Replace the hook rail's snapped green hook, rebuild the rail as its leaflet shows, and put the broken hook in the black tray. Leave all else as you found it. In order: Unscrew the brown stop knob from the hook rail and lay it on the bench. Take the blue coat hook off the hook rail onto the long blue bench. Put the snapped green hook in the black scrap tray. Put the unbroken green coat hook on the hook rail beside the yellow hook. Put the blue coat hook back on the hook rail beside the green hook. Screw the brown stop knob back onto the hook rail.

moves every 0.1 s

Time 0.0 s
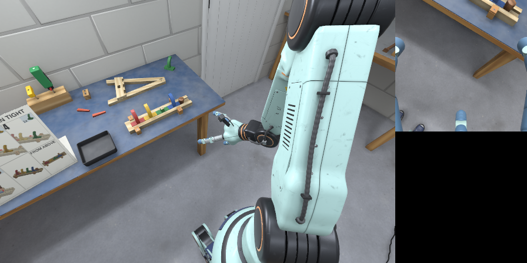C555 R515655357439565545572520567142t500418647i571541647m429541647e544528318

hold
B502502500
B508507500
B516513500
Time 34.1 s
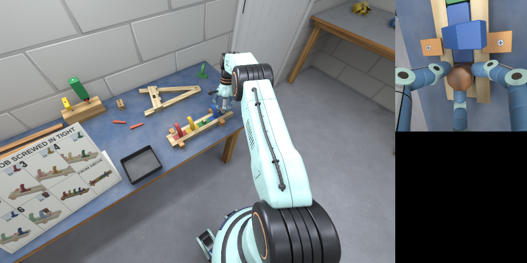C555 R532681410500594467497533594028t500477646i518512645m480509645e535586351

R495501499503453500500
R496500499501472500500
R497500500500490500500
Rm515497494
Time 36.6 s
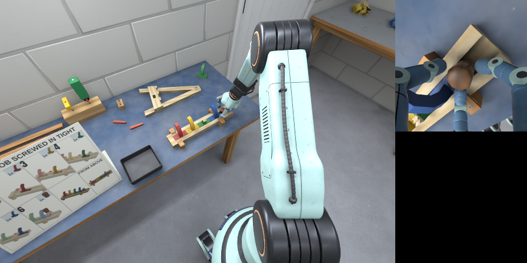C555 R532681410480595524559532425042t500470647i525515646m475514646e539553340

hold
Rm499501500
hold
Rt500507500i496498501m505497500
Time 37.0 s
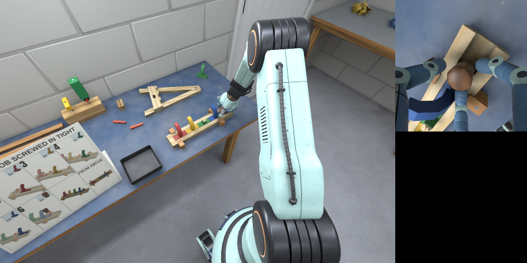C555 R532681410482595526553531421044t500470647i526515646m474515647e538553339

R500500500499501500500t500509500i493496501m507496500
Rt500504498i495497498m506497498
R500501500500501500500t500504500i496498500m504498500
R500501500500502500500t500503499i497498499m503498499
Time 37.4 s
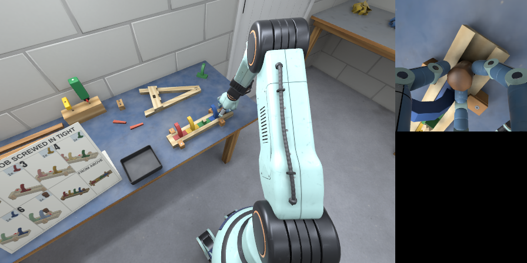C555 R532681410483595525552531420032t500476646i521512646m480512646e538553339

R500500500500501500500t500508498i491495497m508495497
R500500500500495500500t500512495i486492493m513492493
R500500501501477500500t500513495i485491493m515491493
R501500501501459501500m514492493
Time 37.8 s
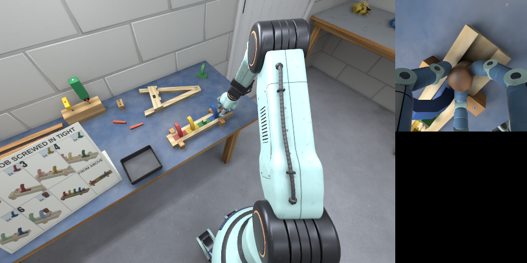C555 R532681410480595523563531428028t500478646i520512646m481511646e539554340

R501500502501449502500t500510496i488492494m512494495
R500500503501445503500t500508497i490493496m509495496
R500500503501443503500i489492495m510494495
R499500503501442502500t500509496i488491494m512493494
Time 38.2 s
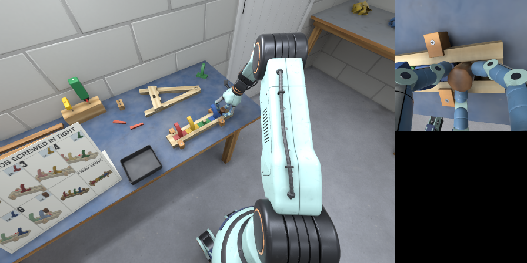C555 R532681410466594500594534498029t500478646i519512646m481511646e544564345

R498500504500443502500t500511495i487490493m514492493
R497500503500443501500i487489493m515492493
R496500503501442500500m516493493
R496500502501443500500
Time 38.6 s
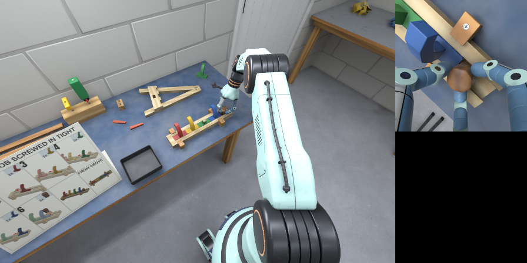C555 R532681410478594474562535571028t500478646i518512646m480510646e541580350

R495500501502443500500
R495500501502443500500
R495500500502446500500
R496500500502454500500
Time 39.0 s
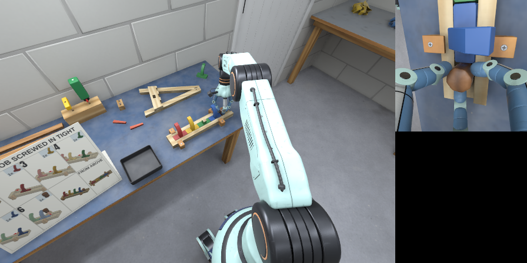C555 R532681410504595468487533594028t500478646i518512646m480510646e533586351

R497500500502472500500t500512495i489489494m516495493
R497500500
hold
R498500500500500500500
